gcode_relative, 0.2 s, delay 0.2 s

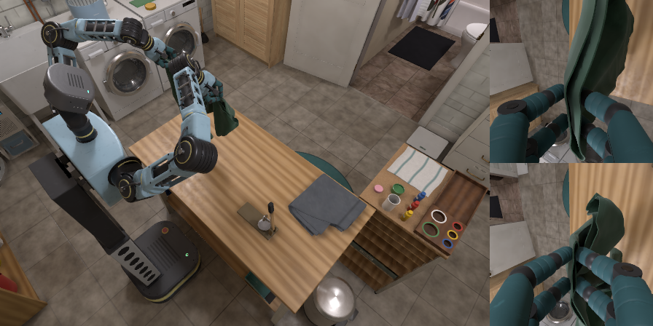R 504 -142 581, 55 0 -84, -84 0 -55, 0, tips 19 -5 132, 19 10 133, -19 9 132, -19 -7 131. L 502 141 580, 55 0 -84, -84 0 -55, 0, tips 20 3 132, 19 -12 132, -19 -7 132, -19 8 132. Base. Camera -21 -810 1334, 41 40 -82, 70 -71 1

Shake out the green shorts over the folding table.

T1 G91 G1 X0.5 Y-0.1 Z-0.2 A0.0 B0.0 C0.0 S0.3
T2 G91 G1 X0.5 Y-0.1 Z-0.2 A0.0 B0.0 C0.0 S0.5
